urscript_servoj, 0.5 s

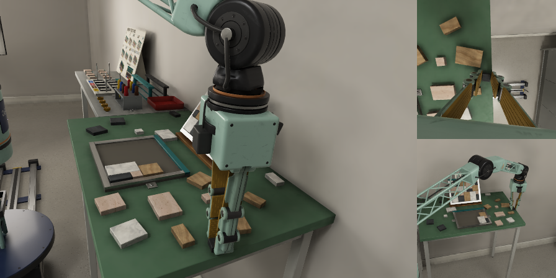R joints 61 70 42 0 67 -51, 548 -944 31, 0 0 -100, -18 -98 0, 29. Torso joints 164. Base. Camera 309 -1283 384, 46 80 -38, 88 -47 8
servoj([1.0694, 1.2260, 0.7417, 0.0016, 1.1758, -0.8842])
rq_move(213)
set_torso([0.164])
set_base([0.000, 0.000, 0.0000])

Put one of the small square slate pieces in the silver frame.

servoj([1.0666, 1.1978, 0.7674, 0.0015, 1.1782, -0.8901])
rq_move(227)
set_base([0.000, 0.000, 0.0001])
